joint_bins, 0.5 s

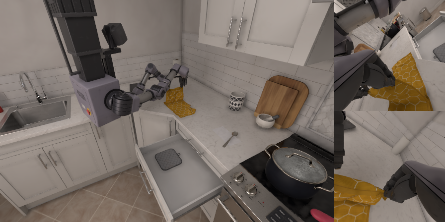R joints 72 -16 40 16 -74 -34, 756 -12 456, 13 5 -99, 66 74 12, 0, tips 14 39 125, 21 50 126, 5 52 125, -11 47 122, -28 48 109. L joints 49 -11 90 44 -110 -60, 608 35 455, 23 -24 -94, 2 97 -24, 0, tips 14 -39 126, 20 -47 124, 5 -50 127, -11 -47 122, -28 -48 109. Torso joints 520. Base. Camera -292 -917 1052, 58 62 -53, 72 -70 -3

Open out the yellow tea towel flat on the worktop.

129 128 129 128 127 129 1 128 128 128 128 128 128 128 128 128 128 128 128 128 128 128 129 128 129 128 127 129 0 128 128 128 128 128 128 128 128 128 128 128 128 128 128 128 119 128 128 128
